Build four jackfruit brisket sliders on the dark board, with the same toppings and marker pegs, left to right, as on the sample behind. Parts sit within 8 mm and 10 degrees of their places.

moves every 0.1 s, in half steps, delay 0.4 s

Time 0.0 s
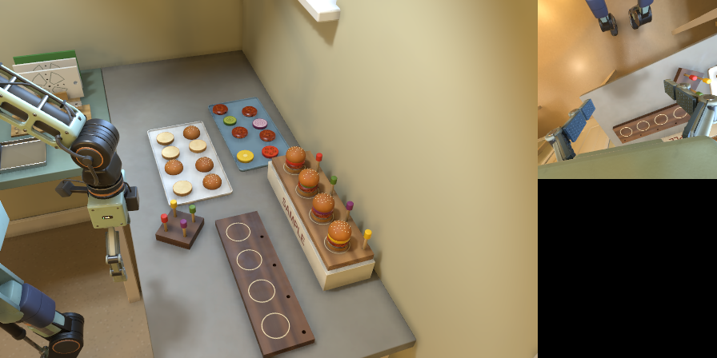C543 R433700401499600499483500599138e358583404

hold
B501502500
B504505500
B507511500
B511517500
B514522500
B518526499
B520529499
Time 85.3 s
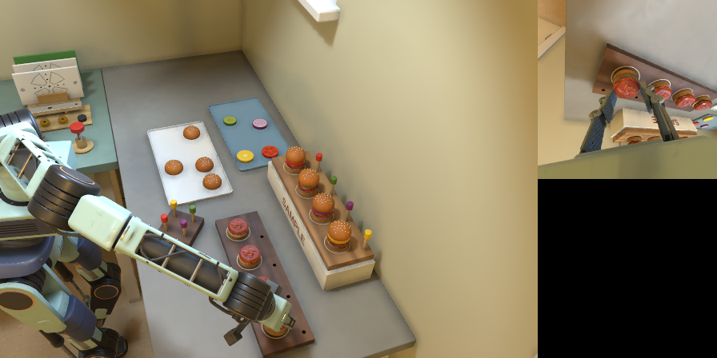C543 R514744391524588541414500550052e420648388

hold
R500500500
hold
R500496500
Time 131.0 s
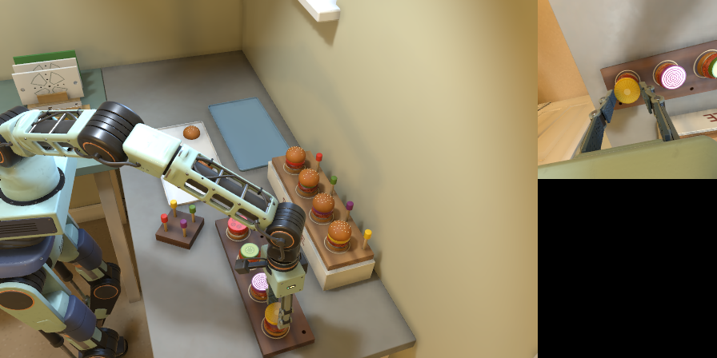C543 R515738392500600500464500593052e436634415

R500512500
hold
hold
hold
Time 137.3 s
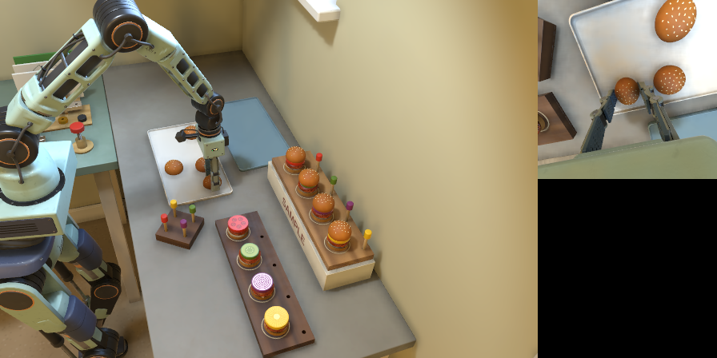C543 R467753513500600500464500593049e429611477

R534458422
R537470416
R540476410e502494440
R542480409
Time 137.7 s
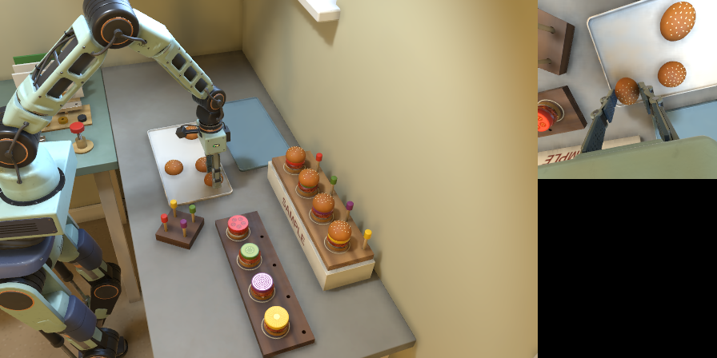C543 R471744505500600500464500593048e425606470

R542480409
R540480412
R540480412
R535488420
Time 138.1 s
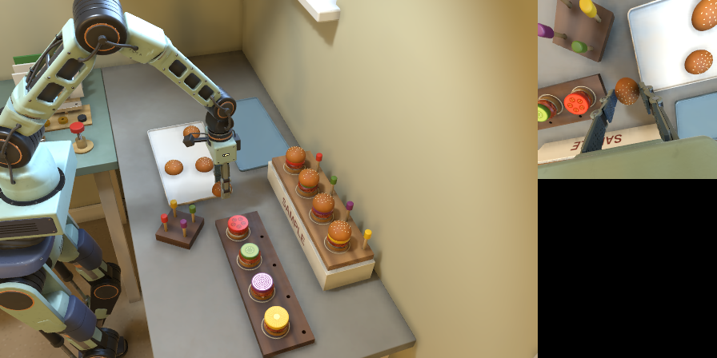C543 R478738489500600500464500593048e425604460

R528498437
R517504462
R508506483
hold
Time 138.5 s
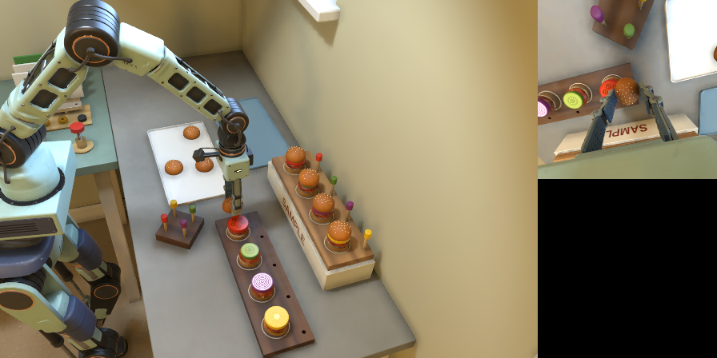C543 R487734467500600501464499593048e425604447

hold
R500500500498500500500
hold
hold
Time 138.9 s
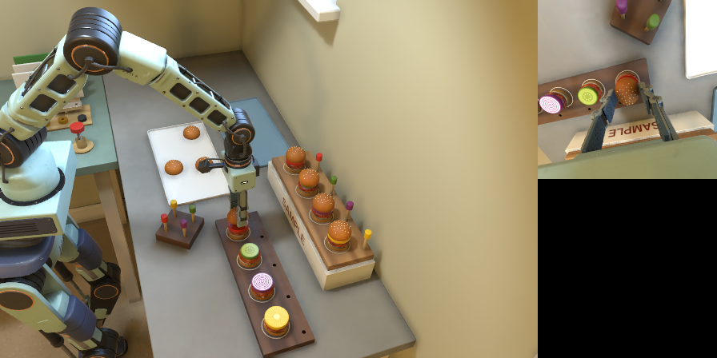C543 R490735462500600501464499593048e426605445

R500514502
R500526502
R500524502
R500512502
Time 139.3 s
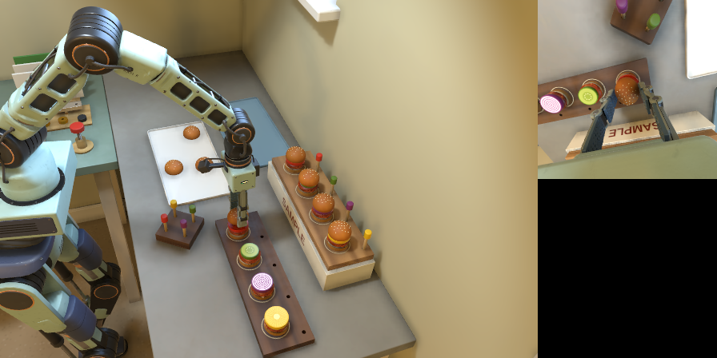C543 R490735462500600500464500593048e426605445

R500504500
hold
hold
hold
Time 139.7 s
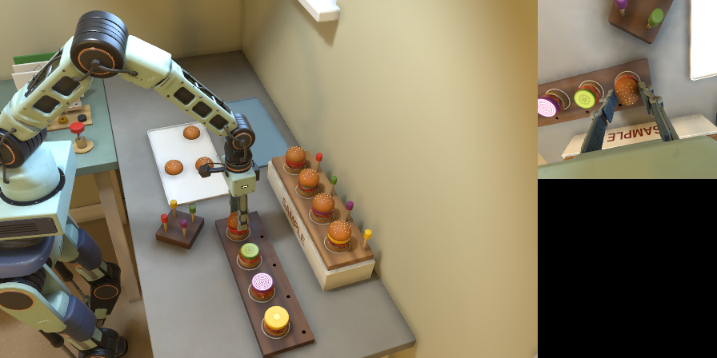C543 R490739462500600500464500593048e428607446

R500498500500500500521
hold
hold
hold
hold
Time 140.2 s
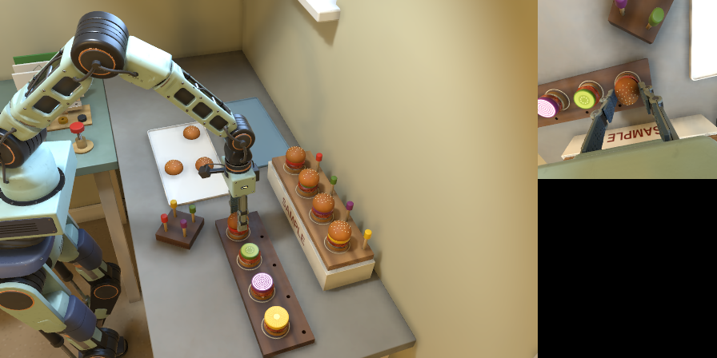C543 R490739462500600500464500593049e428607446

hold
R500492500
R500480500
R500462502
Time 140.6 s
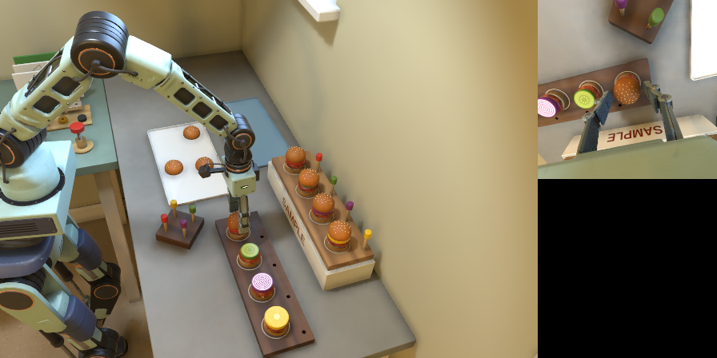C543 R490739462500600500464500593069e428607446

R498446502
R492450515
R483472538
R472496563
R465508582
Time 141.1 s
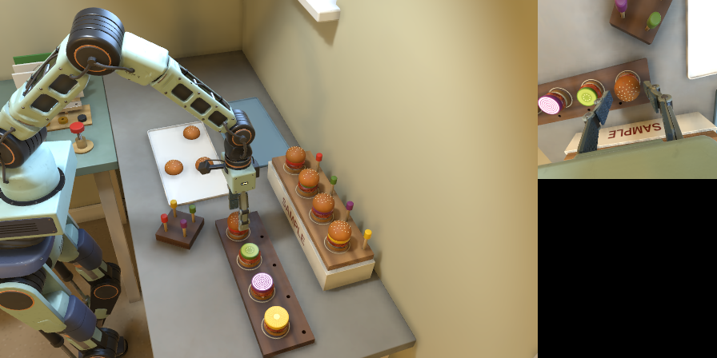C543 R490735463500600500464500593070e426605446

R462514588
R460518592
R460518592e501502536
R458518593502500500500
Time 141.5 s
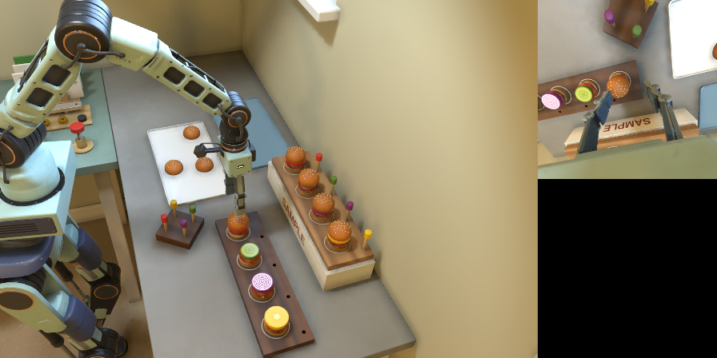C543 R486728470500600500464500593069e421601450

R460518590
R460518590
R460518592
R460518594
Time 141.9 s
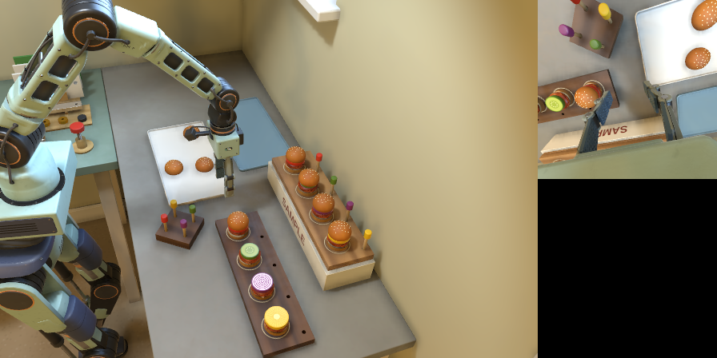C543 R478731490500600499464501593069e421601459

R462518590
R462522588
R466528576
R477532553
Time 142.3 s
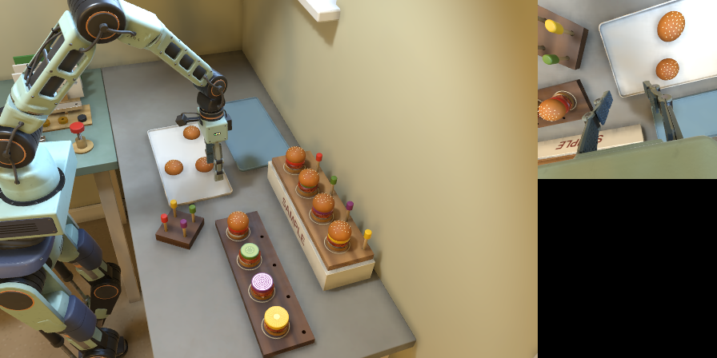C543 R469736510500600500464500593069e422602470

R488526529
R496516512
hold
hold
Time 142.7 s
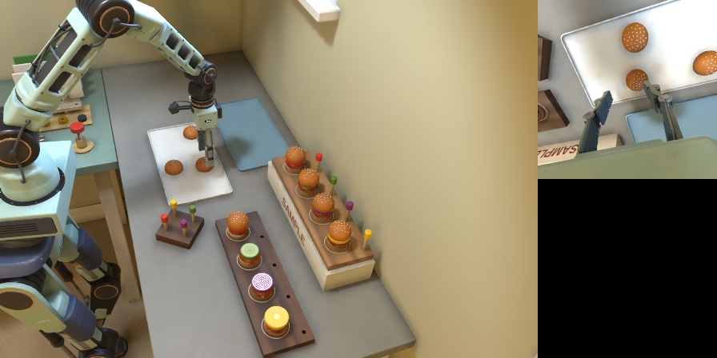C543 R461741529500600499464501593069e422606482

hold
R500500500
hold
R500506500
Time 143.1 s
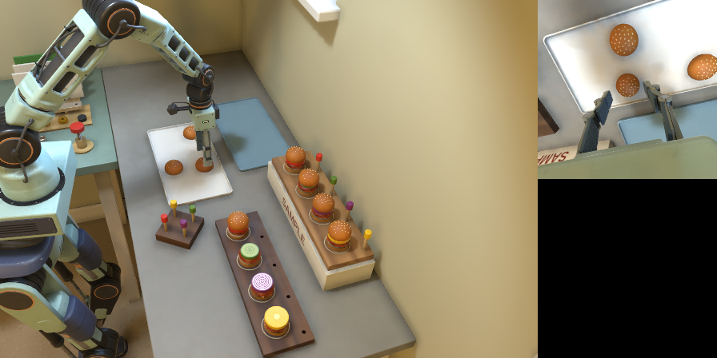C543 R460745533500600500464500593069e423609485

R500516500
R500528500
R500538500
R500536500
R500524502
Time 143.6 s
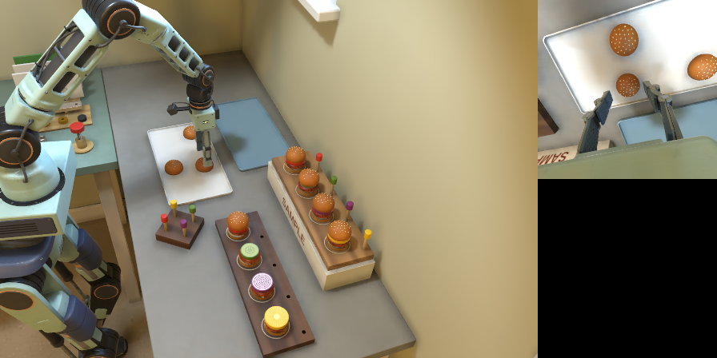C543 R460745533500600500464500593069e423609485

R500512500
R500504500
hold
hold
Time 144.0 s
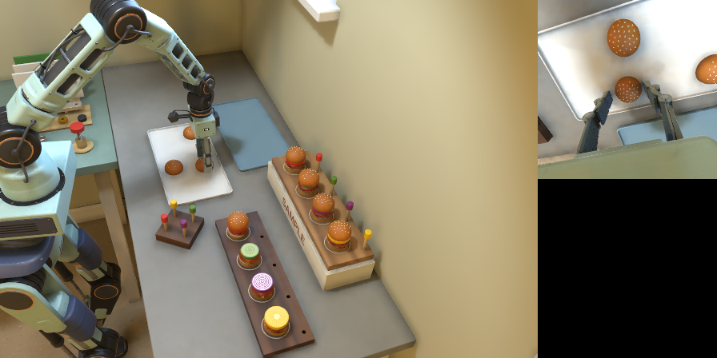C543 R460752533500600500464500593070e426613488

R500500500500500500478
hold
hold
hold
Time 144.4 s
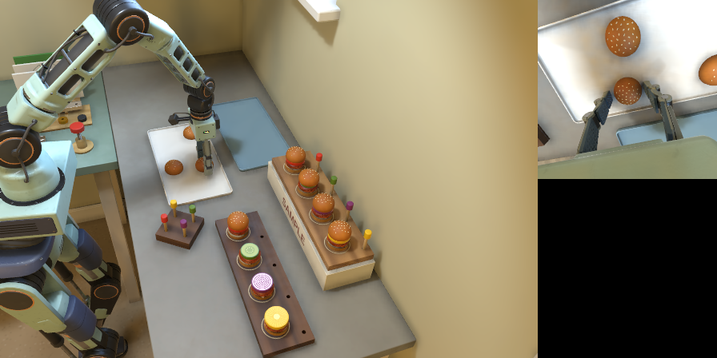C543 R460754533500600500464500593069e427614489

hold
hold
R500490498
R500474498
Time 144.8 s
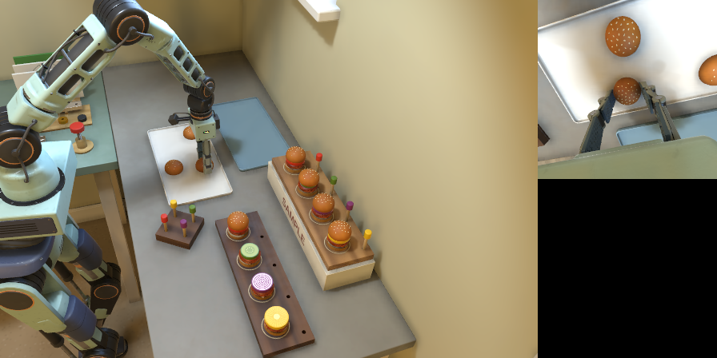C543 R460754533500600500464500593054e427614489

R506454485
R515438462
R526436437
R533446418
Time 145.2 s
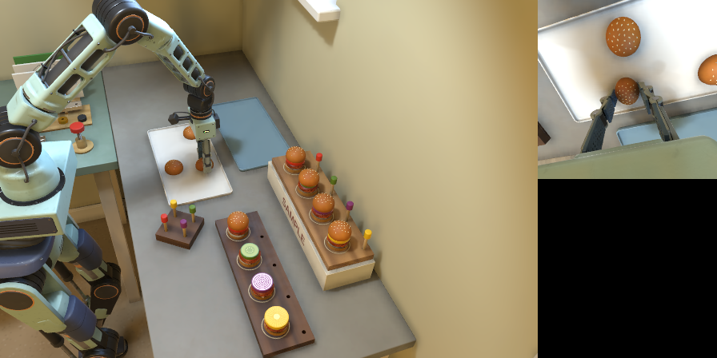C543 R460752533500600500464500593048e426613488

R538460408e495474431
R541470404
R543476401
R541480401
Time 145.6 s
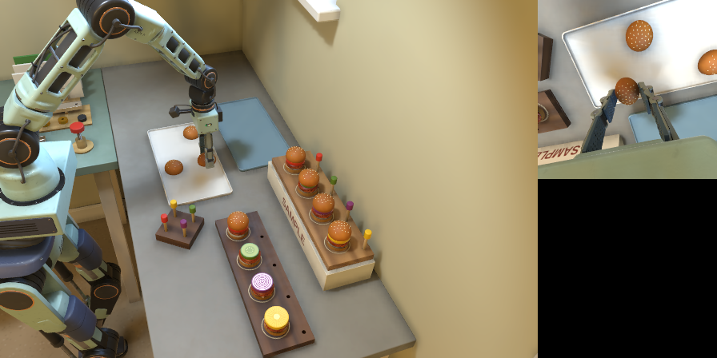C543 R464740523500600500464500593048e422606480

R541482401
R543484401
R543484401
R541482401
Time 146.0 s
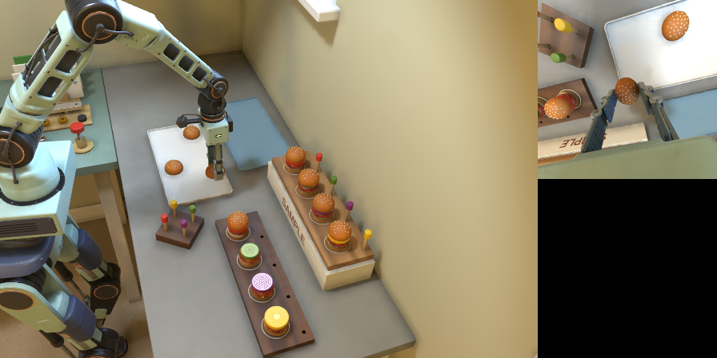C543 R472733502500600500464500593048e421601466

R541482401
R543482401
R543486401e506512452
R541490401e510516451
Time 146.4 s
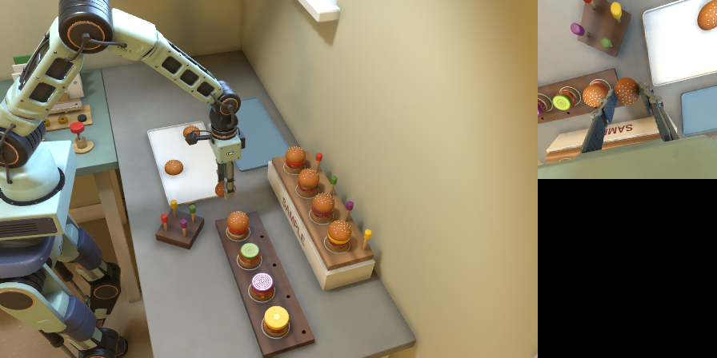C543 R482729477500600501464499593048e420600452

R541500401e514522455
R540516406e521530460
R532532427e524532467
R520544456
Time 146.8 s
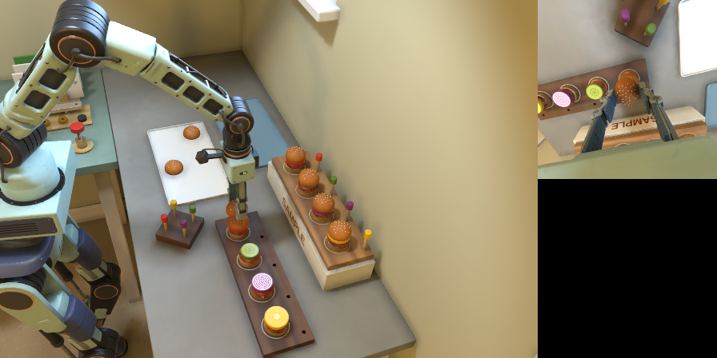C543 R491726455500600501464499593048e421602442

R508540483
R503524496
hold
hold
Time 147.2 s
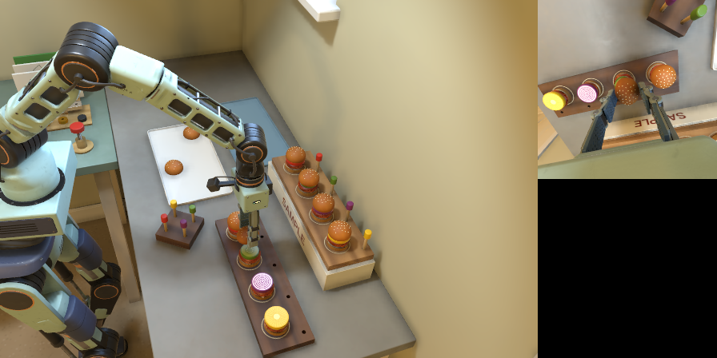C543 R498732439499600501464499593048e427609434

R500500500
hold
hold
R500514500
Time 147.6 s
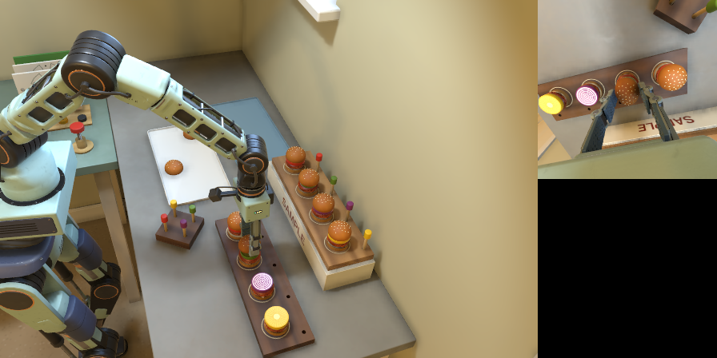C543 R498735439500600500464500593048e428611434

R500524500
R502522500
R502512502
hold
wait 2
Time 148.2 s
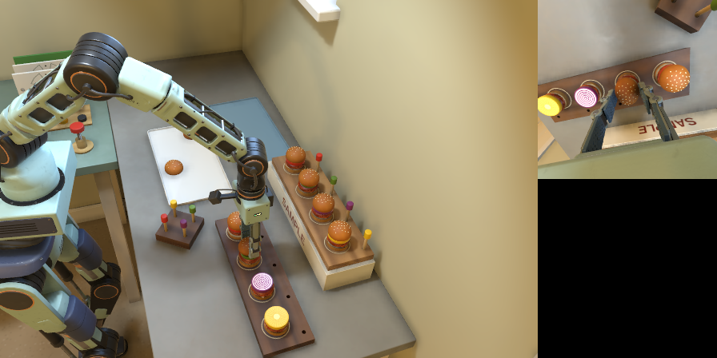C543 R498738439500600500464500593048e429612434

R500500500500500500521
hold
hold
hold
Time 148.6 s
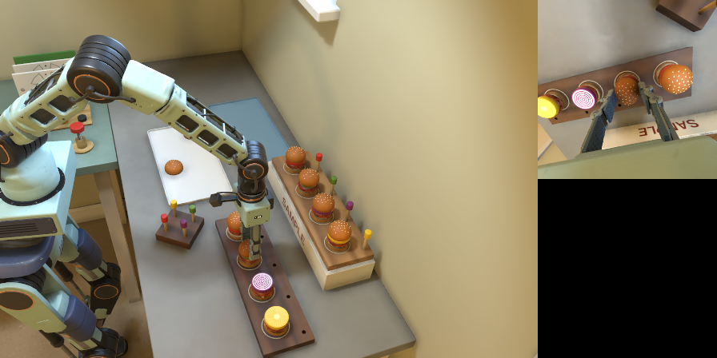C543 R498740439500600500464500593048e430613434

hold
hold
R500490500
R500474500
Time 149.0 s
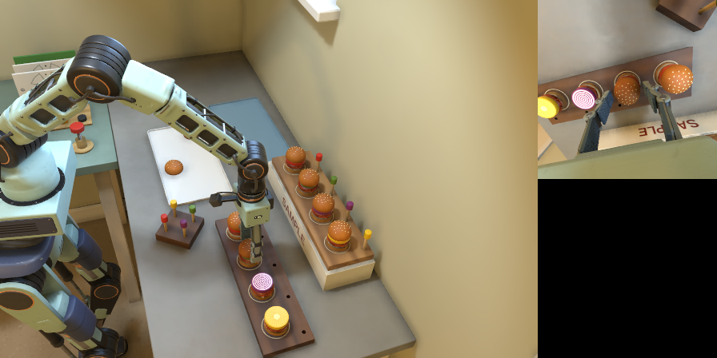C543 R498740439500600500464500593070e430613434

R498456502
R493440505
R483442522
R464460548
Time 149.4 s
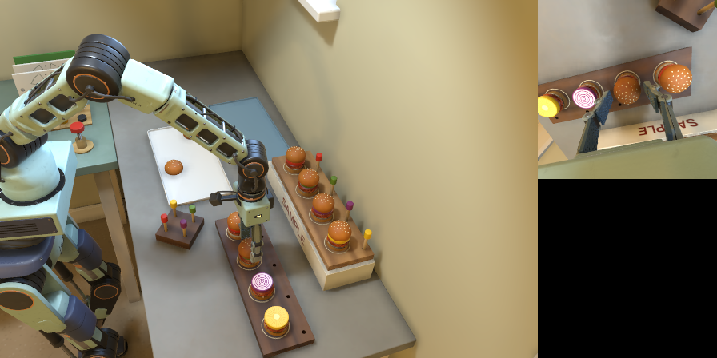C543 R498737439500600500464500593069e429611434

R450484570
R443502583
R438512587
R436516586
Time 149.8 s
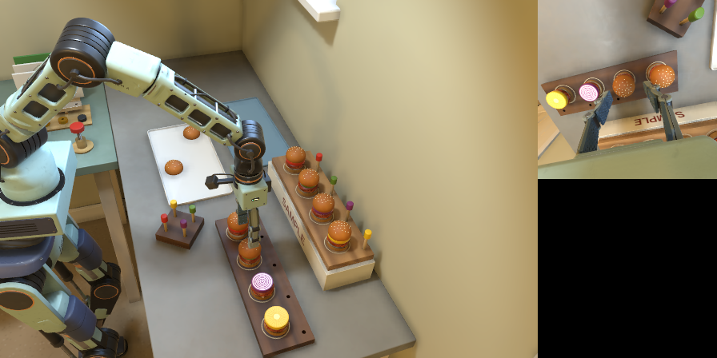C543 R494726444500600500464500593069e422604437

R438516587
R438518587
R438518587
R438516587e491492535
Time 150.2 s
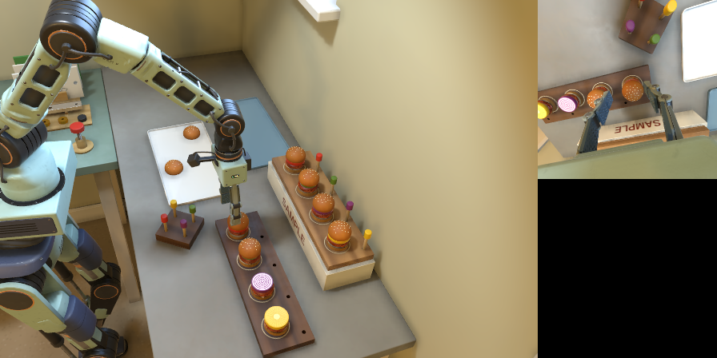C543 R481727463500600500464500593069e417598446

R438516587e493494535
R438518587
R438518589
R438516587
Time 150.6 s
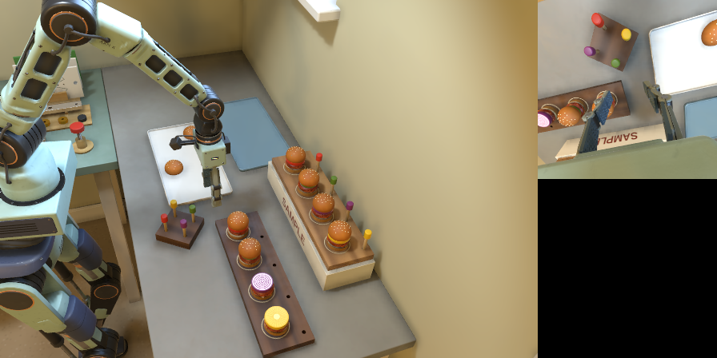C543 R468731482500600500464500593069e414595455

R438516587
R438516587
R438518587
R438520587
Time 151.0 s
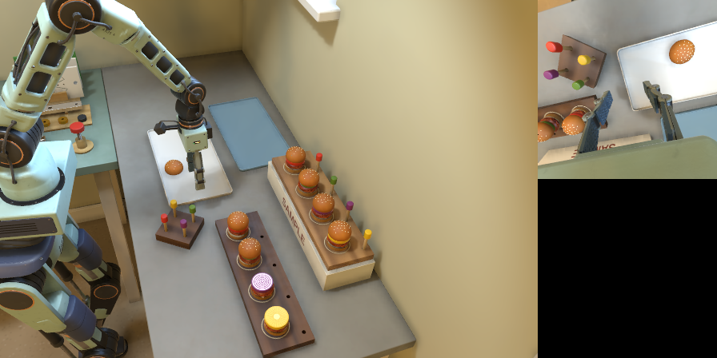C543 R455735502500600500464501593069e413595466

R450526574502500500500
R463532554
R478530531
R492516513
